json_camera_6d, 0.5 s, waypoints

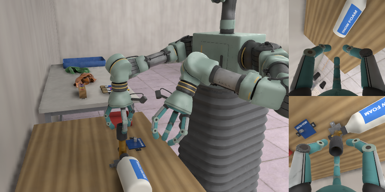R -89 119 979, 2 95 31, -65 25 -71, 56, tips 0 -36 147, 31 18 147, -31 18 147. L 62 128 774, -41 91 0, 15 6 99, 36, tips 0 26 147, 22 -13 147, -22 -13 147. Base. Camera 1433, -1 -95 -31
{"right": {"position": [-0.089, 0.119, 0.979], "rotation": [0.755, 0.192, -0.626, -0.655, 0.246, -0.714], "gripper": 0.056, "thumb": [0.000, -0.036, 0.147], "index": [0.031, 0.018, 0.147], "middle": [-0.031, 0.018, 0.147]}, "left": {"position": [0.062, 0.128, 0.774], "rotation": [-0.901, -0.403, 0.162, 0.149, 0.062, 0.987], "gripper": 0.036, "thumb": [0.000, 0.026, 0.147], "index": [0.022, -0.013, 0.147], "middle": [-0.022, -0.013, 0.147]}, "base": [0.000, 0.000, 0.000]}

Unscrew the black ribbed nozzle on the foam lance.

{"right": {"position": [-0.089, 0.150, 0.988], "rotation": [0.750, 0.190, -0.633, -0.661, 0.244, -0.710], "gripper": 0.056, "thumb": [0.000, -0.036, 0.147], "index": [0.032, 0.018, 0.147], "middle": [-0.031, 0.018, 0.147]}, "left": {"position": [0.062, 0.128, 0.774], "rotation": [-0.901, -0.402, 0.162, 0.149, 0.063, 0.987], "gripper": 0.036, "thumb": [0.000, 0.026, 0.147], "index": [0.023, -0.013, 0.147], "middle": [-0.023, -0.013, 0.147]}, "base": [0.000, 0.000, 0.000]}
